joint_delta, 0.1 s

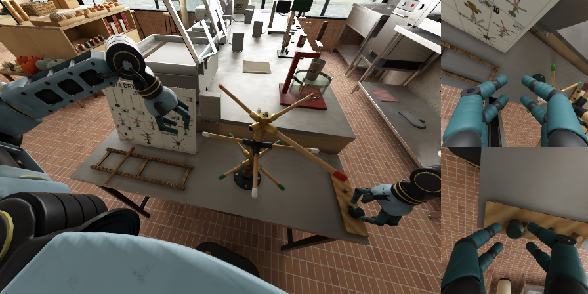R joints 101 72 -120 102 90 -70 6, 445 -371 847, 0 1 -100, 92 39 0, 39, tips 19 -28 131, 19 28 131, -19 28 131, -19 -28 131. L joints 111 86 -94 126 -79 85 -11, 409 289 1039, 23 -20 -95, 57 -76 30, 21, tips 18 19 131, 19 -19 131, -19 -18 131, -19 18 131. Torso joints 674. Base. Camera 123 28 1369, 58 24 -78, 37 -93 0

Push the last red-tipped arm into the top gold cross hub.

R500499500500500500501499t500500500i500500500m500500500r500500500 L470595488505485526352499t500499500i500500500m500500500r500500500 B500500500
